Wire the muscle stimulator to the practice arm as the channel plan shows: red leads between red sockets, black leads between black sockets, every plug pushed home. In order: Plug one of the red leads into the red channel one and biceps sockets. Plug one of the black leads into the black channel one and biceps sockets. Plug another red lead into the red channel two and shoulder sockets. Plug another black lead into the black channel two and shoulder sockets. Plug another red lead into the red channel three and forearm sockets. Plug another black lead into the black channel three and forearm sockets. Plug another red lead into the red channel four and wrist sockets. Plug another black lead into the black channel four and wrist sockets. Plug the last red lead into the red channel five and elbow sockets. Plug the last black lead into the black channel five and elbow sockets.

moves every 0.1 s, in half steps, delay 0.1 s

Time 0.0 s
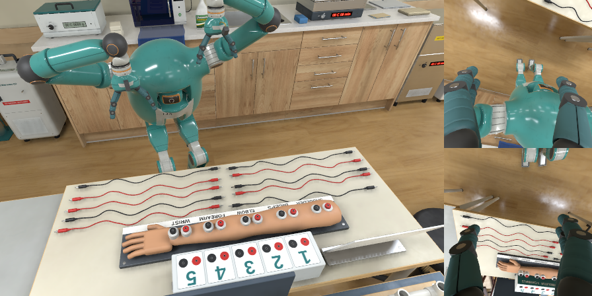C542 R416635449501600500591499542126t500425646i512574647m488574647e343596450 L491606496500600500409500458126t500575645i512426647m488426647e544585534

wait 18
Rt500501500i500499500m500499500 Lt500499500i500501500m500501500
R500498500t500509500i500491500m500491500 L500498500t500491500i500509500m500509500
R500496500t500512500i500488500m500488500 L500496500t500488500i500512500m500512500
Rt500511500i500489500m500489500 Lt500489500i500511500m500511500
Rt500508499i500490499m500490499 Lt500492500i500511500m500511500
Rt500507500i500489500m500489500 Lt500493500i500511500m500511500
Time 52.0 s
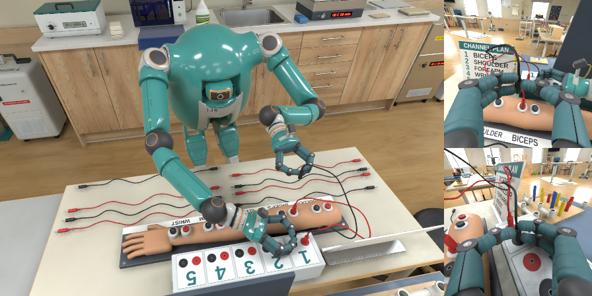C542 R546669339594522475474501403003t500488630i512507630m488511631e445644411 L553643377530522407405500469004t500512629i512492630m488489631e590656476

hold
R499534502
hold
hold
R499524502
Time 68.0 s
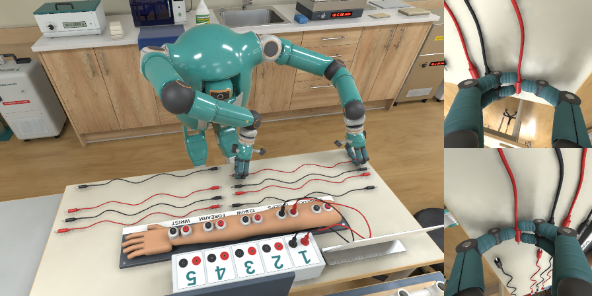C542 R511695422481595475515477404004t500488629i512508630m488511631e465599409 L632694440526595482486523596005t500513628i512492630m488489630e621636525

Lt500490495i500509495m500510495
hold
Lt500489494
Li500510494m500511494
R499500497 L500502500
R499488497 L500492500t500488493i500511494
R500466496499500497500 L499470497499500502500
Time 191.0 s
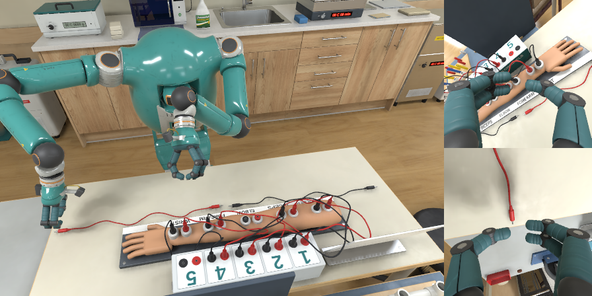C542 R368679362482595475518478404021t500480630i512519631m488519630e329597427 L472641371504570428420546539021t500519629i512482631m488481631e511653447

L526524518536528472500
L528544519536528472500
L529566522536530472500e531488500
L529580522534530471500e537492504
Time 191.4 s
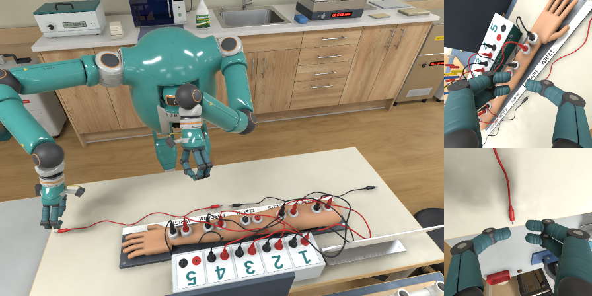C542 R368679362482595475518478404021t500480630i512519631m488519630e329597427 L477646375507585448441546567021t500519629i512482631m488481631e516646443

L529590522534528471500e538490502
L529592522536528472500e539482501
L528584519532526475500e537474497
L525574517527524479500e526472495
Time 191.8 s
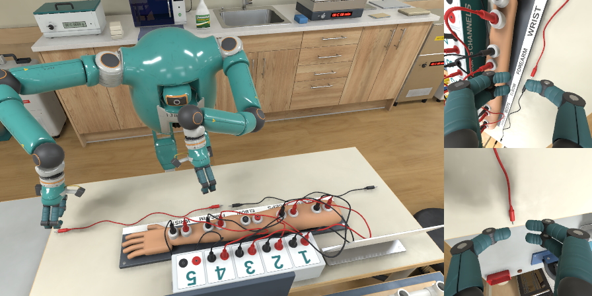C542 R368679362482595475518478404021t500480630i512519631m488519630e329597427 L484665381517593469467535588021t500519629i512482631m488481631e524644444

L517558515521518485500e518476494
L511534509513512489500e510478495
L505518503e505488496
hold
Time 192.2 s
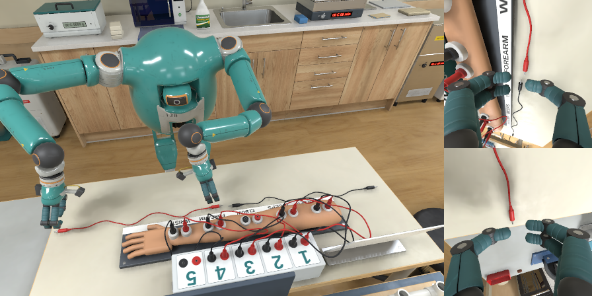C542 R368679362482595475518478404021t500480630i512519631m488519630e329597427 L488678384526595481483524596021t500519629i512482631m488481631e529638443

L499500502502500501500
hold
hold
R498514499
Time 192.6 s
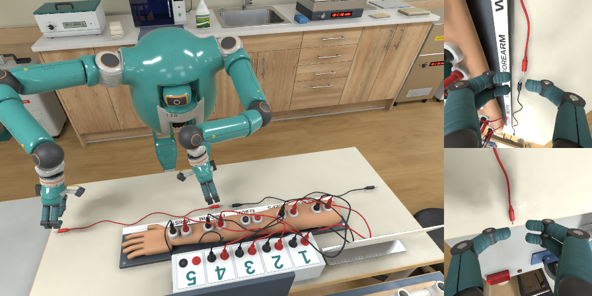C542 R368679362482595475518478404021t500480630i512519631m488519630e329597427 L488678384526595482484523596021t500519629i512482631m488481631e529638443

R498528499499500502500
R498546499
R500554500e508516486
R500550500
